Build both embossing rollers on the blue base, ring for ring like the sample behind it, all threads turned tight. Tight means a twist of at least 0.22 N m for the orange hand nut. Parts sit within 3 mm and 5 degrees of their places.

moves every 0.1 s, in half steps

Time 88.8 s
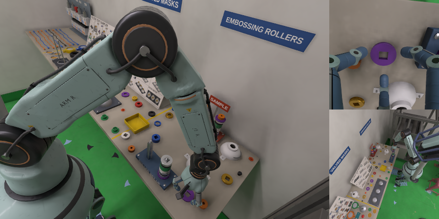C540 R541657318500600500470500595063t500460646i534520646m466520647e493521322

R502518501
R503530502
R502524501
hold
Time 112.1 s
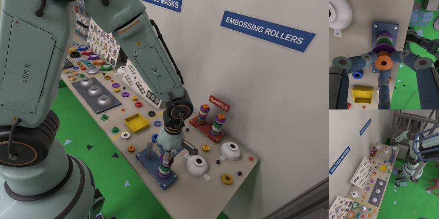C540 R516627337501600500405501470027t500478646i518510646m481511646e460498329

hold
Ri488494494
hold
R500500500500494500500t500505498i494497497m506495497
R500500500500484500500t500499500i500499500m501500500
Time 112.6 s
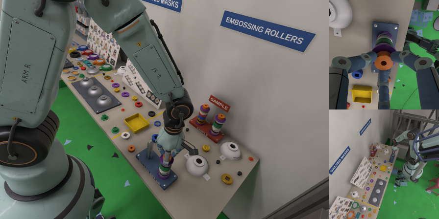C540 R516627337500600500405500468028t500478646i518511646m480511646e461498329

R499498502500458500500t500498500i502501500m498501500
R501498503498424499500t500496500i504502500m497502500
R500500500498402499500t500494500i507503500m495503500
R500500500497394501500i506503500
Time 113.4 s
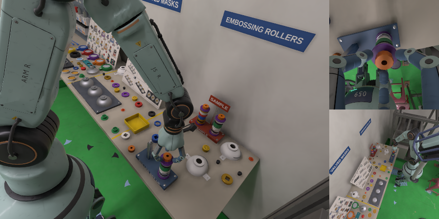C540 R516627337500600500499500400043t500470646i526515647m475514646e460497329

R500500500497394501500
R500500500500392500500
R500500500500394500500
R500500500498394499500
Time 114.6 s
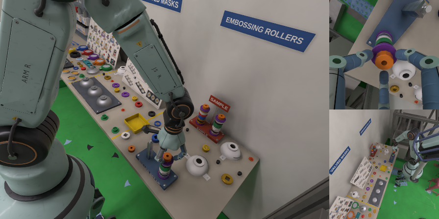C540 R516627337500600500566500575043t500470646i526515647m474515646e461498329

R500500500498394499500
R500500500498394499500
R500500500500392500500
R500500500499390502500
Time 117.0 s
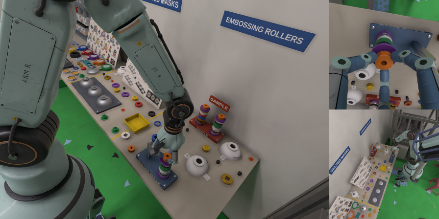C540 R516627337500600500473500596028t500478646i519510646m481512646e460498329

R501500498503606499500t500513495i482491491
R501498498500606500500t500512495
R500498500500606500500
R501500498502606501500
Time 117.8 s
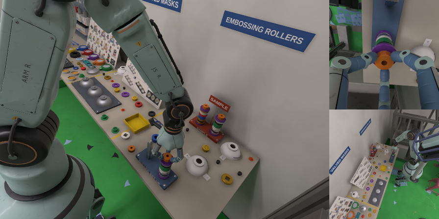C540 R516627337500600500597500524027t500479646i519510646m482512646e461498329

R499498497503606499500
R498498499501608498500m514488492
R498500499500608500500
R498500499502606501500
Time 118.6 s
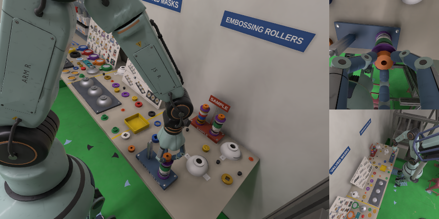C540 R516627337500600500521500402027t500478646i519510646m481511646e461498329

R498498499502606501500
R498498499500606500500
R499500502500604500500
R499500502501606498500
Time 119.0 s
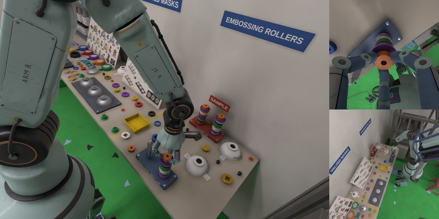C540 R516627337500600500445500417027t500478646i519510646m481511646e461498329

R500498500503606499500
R500498500502600501500
R499500502500560500500
R499500502500522500500
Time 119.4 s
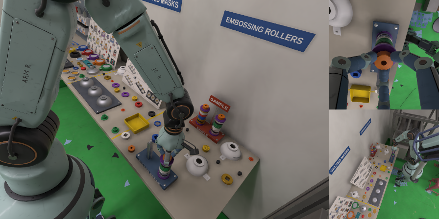C540 R516627337500600500405500468027t500478646i518510646m481511646e461498329

Rt500511495i484493492m513490493
Rt500513495i482492491m515489492
R500498500500498500500t500508497i488495495m509493495
R500498500500488500500t500503499i496498499m503498499
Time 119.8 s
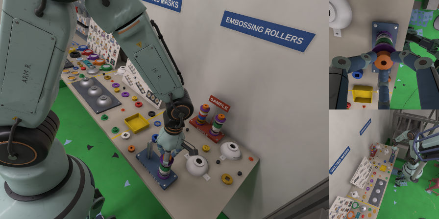C540 R516627337500600500405500469028t500477646i518510646m480511646e461498329

R499500502498472499500t500499500i501500500m499501500
R499500502498440499500t500497500i503501500m498502500
R500500500500410500500t500495500i504502500m496503500
R500500500499396502500t500494500i506503499m495503500
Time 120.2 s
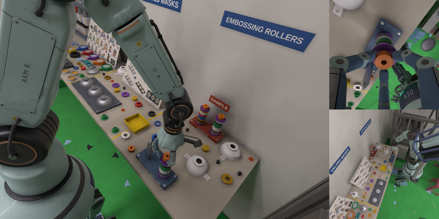C540 R516627337500600500433500426036t500473646i522513647m477513646e460498329

R500500500497394501500t500496500i506503499
R502500501498392499500i503502500
R500500500500394500500
R500500500500394500500
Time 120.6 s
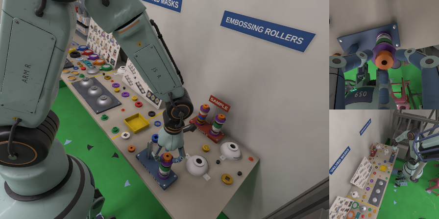C540 R516627337500600500508500400043t500470646i526515646m474514646e461498329

R500500500500392500500
R500500500498392499500
R500500500497392501500
R500500500497392501500
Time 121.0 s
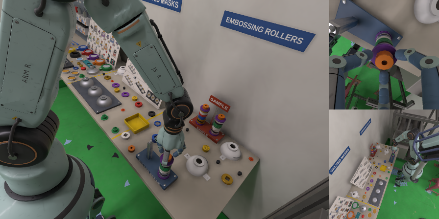C540 R516627337500600500578500438043t500470646i526515647m474514646e460498329

R500500500500392500500
R500500500500394500500
R500500500497392501500
R500500500497392501500
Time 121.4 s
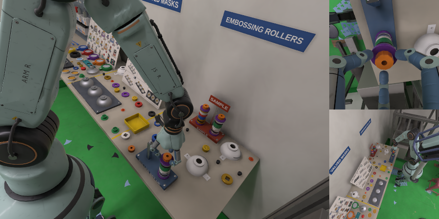C540 R516627337500600500599500514043t500470646i526515647m474514646e460498329

R500500500500392500500
R501500498500394500500
R500500500498394499500
R500500500497392501500
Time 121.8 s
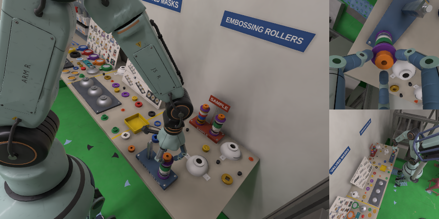C540 R516627337501600500566499575043t500470646i526515647m474514646e460498329

R500500500497392501500
R500500500498394499500
R500500500500394500500
R500500500499392502500
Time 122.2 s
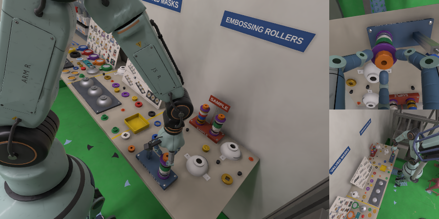C540 R516627337500600500481500598043t500470646i526515647m474514646e461498329

R500500500498392499500
R500500500498394499500
R500500500498394499500
R500500500498394499500
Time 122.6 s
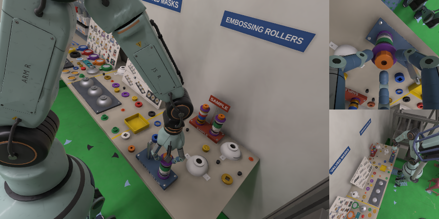C540 R516627337500600500422500562043t500470646i526515647m474514646e461498329

R500500500497398501500
R500500500499422502500
R500500500500454500500
R500500500500480500500
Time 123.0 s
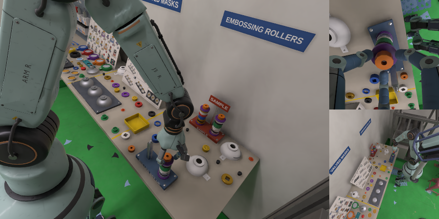C540 R516627337500600500400500508043t500470646i526515647m474514646e461498329

hold
hold
R500500500500506500500t500504500i496497500m504498500
R500500500501514498500
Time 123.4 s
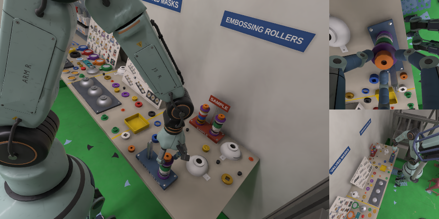C540 R516627337500600500400500508042t500471646i525515647m475514646e461498329

R500500500501536498500t500504500i496498500
R501500498500558500500t500504500i496498500m504498500
R500500500502580501500t500504500i496498500m504498500
R500500500502598501500t500504500i496498500
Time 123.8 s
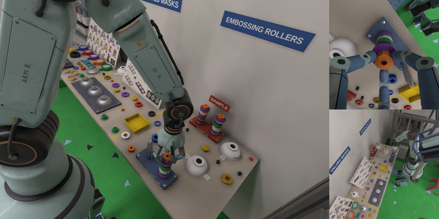C540 R516627337500600500417500556031t500477646i520512647m480512647e461498329

R500500500500604500500t500501500i498499499m501500500
R500500500500604500500t500505498i492496496m507495497
R500500500502606501500t500510495i485493492m513491493
R501500498503606499500t500514494i482491491m517489491
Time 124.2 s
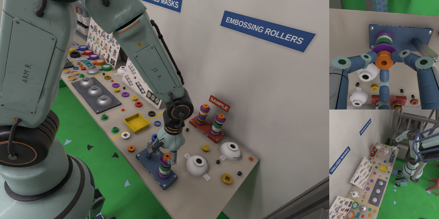C540 R516627337500600500483500598028t500478646i519511646m481512646e461498329

R501500498501606498500t500513494m516489491
R500498500500606500500t500512495
R502498501502606501500
R501500498502606501500
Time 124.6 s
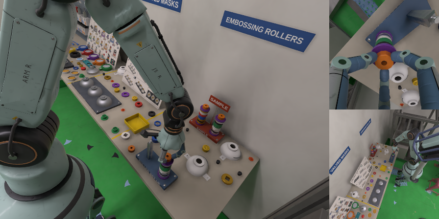C540 R516627337500600500559500581027t500478646i519510646m481512646e461498329

R501498498503606499500
R501498498501604498500
R501500498500606500500
R501498498502606501500
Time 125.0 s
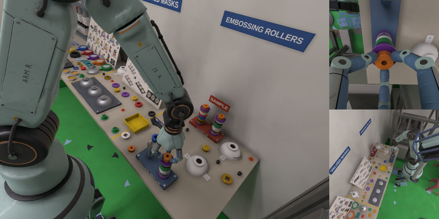C540 R516627337500600500597500525027t500478646i519510646m482512646e461498329

R501498498503608499500
R501500498501606498500
R501498498501606498500i482493491m514489492
R500498500502606501500
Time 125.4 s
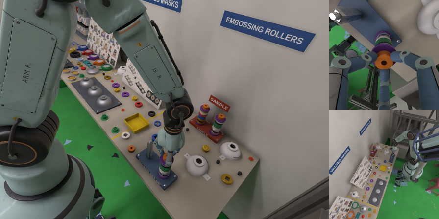C540 R516627337500600500585500448027t500478646i519510646m482511646e461498329

R498500499502606501500
R499500497501606498500
R498498499501606498500
R498498499500606500500
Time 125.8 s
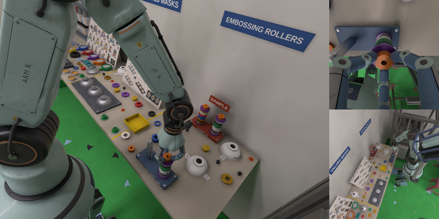C540 R516627337500600500512500401027t500478646i519510646m481511646e461498329

R498500499502606501500
R500498500502606501500
R500498500500606500500
R500500500500604500500
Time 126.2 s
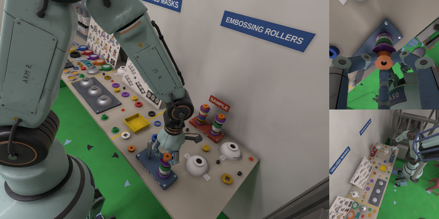C540 R516627337500600500437500422027t500478646i519511646m481511646e461498329

R500498500501606498500
R500498500501600498500
R500500500500560500500
R500498500500522500500
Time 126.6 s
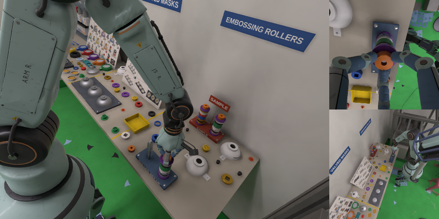C540 R516628337500600500405500469027t500478646i518511646m481511646e461498329

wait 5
Ri484492492
hold
hold
R500496500500490500500t500506497i492496496m508494496
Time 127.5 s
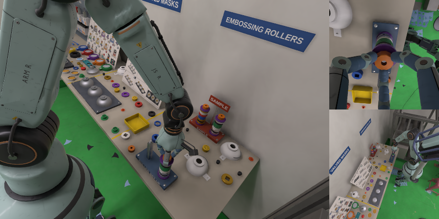C540 R516627337501600500405501468027t500478646i518511646m481511646e461498329

R500496500500472500500t500501500i499500500m501500500
R500498500500440500500t500498500i502501500m498501500
R499498502497410501500t500496500i504502500m497503500
R499498502497396501500t500494500i506502500m496503500
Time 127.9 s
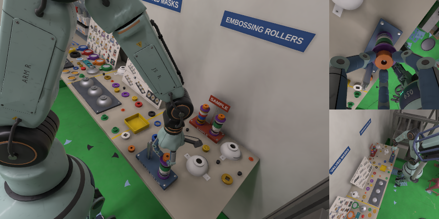C540 R516627337500600500433500425034t500475646i521513646m478512646e461498329

R500500500498392499500t500494500i506502500m496503500
R501500498500392500500t500497500
R500500500499394502500i502501500
R500500500498392499500
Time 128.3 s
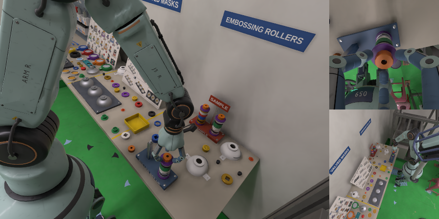C540 R516627337500600500509500400043t500470646i526515646m474514646e461498329

R500500500498392499500
R500500500499394502500
R500500500499394502500
R500500500500392500500
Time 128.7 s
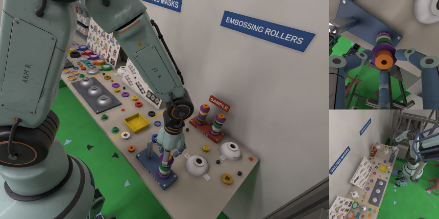C540 R516627337500600500578500437043t500470646i526515646m474514646e461498329

R500500500498392499500
R500500500498392499500
R500500500499392502500
R500500500499394502500
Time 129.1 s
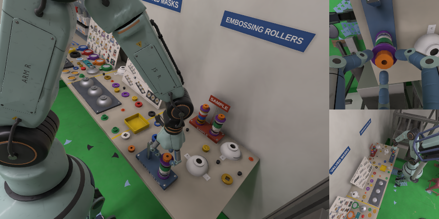C540 R516627337500600500599500514043t500470646i526515646m474514646e461498329

R500500500498394499500
R500500500498394499500
R500500500498392499500
R500500500499394502500
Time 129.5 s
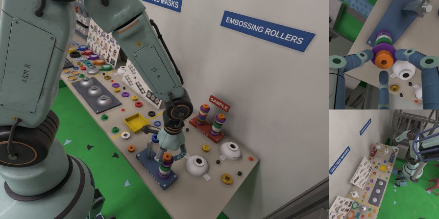C540 R516627337501600500567499575043t500470646i526515646m474514646e460498329

R500500500499392502500
R500500500498392499500
R500500500498392499500
R500500500498392499500
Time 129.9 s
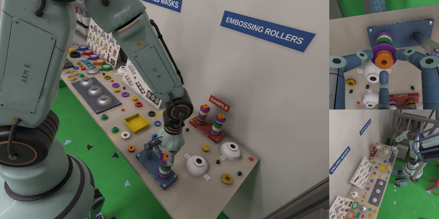C540 R516627337500600500481500598043t500470646i526515646m474514646e460498329

R500500500497394501500
R500500500497394501500
R500500500500394500500
R500500500500394500500
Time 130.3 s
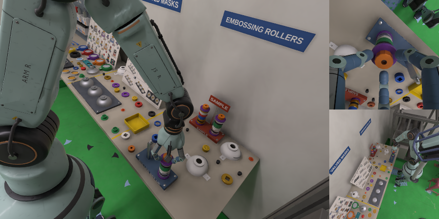C540 R516627337500600500422500562043t500470646i526515646m474514646e461498329

R500500500498398499500
R500500500498424499500
R500500500500456500500
R500500500500480500500
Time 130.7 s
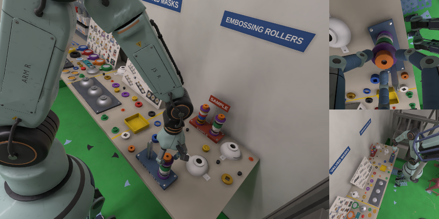C540 R516627337500600500400500509043t500470646i526515646m474514646e460498329

hold
hold
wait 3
R498502499
hold
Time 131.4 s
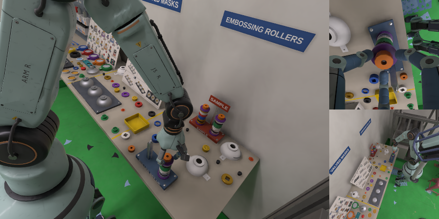C540 R516627337501600500400501508043t500470646i526515646m474514646e460498329

R500500500
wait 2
R500500500500506500500t500504500i496498500m504498500
R500500500500514500500
R500500500500534500500t500504500
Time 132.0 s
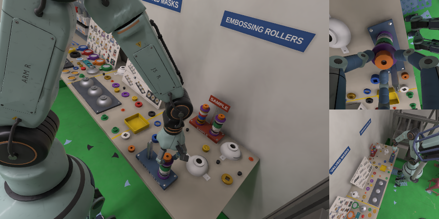C540 R516627337501600500401501511040t500472646i524514646m476514646e460498329

R500500500502558501500t500504500i496498500m504498500
R500500500502582501500t500504500m504498500
R500500500500598500500t500504500i496498500
R500500500500604500500t500499500i496498500m499500500
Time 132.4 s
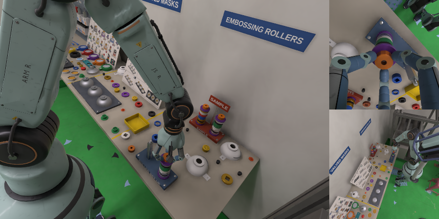C540 R516627337500600500424500565031t500477647i520512646m480512647e461498329

R500502500502604501500t500502499i498499499m503498499
R500502500503606499500t500508497i491495496m510494496
R502500501501604498500t500514495i485493493m516490492
R500500500502604501500t500515494i483491491m517488490
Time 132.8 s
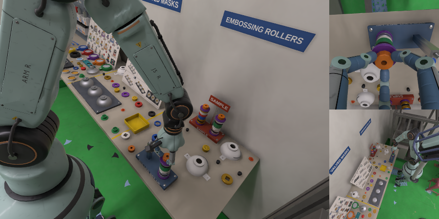C540 R516627337501600500483500599029t500477646i520510646m481512646e461498329

R500500500502606501500t500514494m516488491
R500500500502606501500
R500500500500606500500
R501500498500606500500i484492492
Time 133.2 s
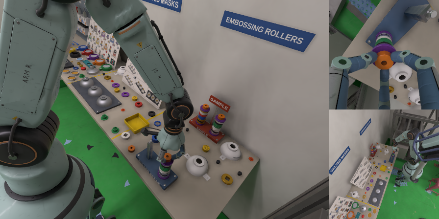C540 R516627337500600500567500574028t500478646i519510646m481512646e461498329

R501500498503604499500
R501500498503606499500
R501500498503608499500
R501500498500606500500
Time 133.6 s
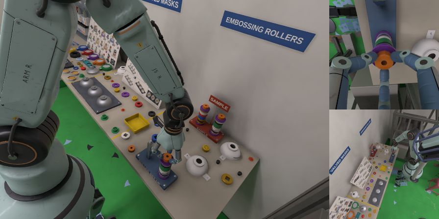C540 R516628337500600500600500504028t500478646i519510646m481512646e461498329

R501500498500606500500
R501500498503604499500
R499500497503604499500
R498500499500606500500i483493491
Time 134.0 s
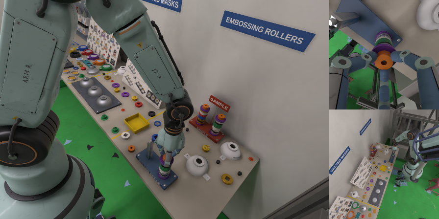C540 R516628337500600500573500432028t500478646i519510646m482511646e461498329

R498500499500606500500
R498500499501604498500
R498500499501606498500t500512495i484494493m513489493
R498500499502608501500t500513494i482493491m515487491
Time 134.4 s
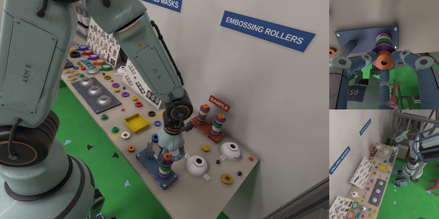C540 R516628337501600500502500400028t500478646i520510646m482512646e461498329

R498500499502606501500
R500500500500606500500t500514494i481495491m513486492
R500500500500604500500i480498491m512484492
R500500500501576498500i479500492m510481492
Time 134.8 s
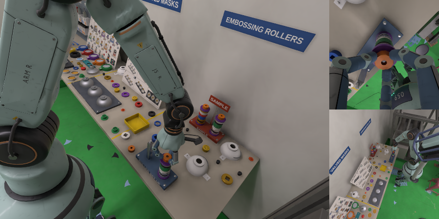C540 R516628337500600500438500422028t500478646i521506645m484515646e461498329

R500500500501550498500
R500500500500498500500i478501492m509480492
hold
Ri478502491m509480491
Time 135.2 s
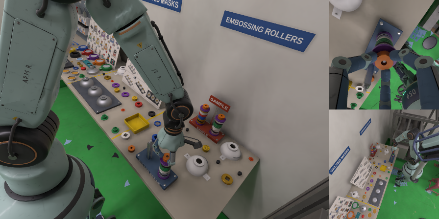C540 R516628337500600500424500435027t500478646i520508646m483513646e461498329

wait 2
Rt500512495i483497493m512484492
Rt500506498i492499497m505493497
Rt500499500i501500500m499500500
Rt500497500i502501500m498501500
Rt500496500i503503500m496502500
Rt500487500i510508500m488505500
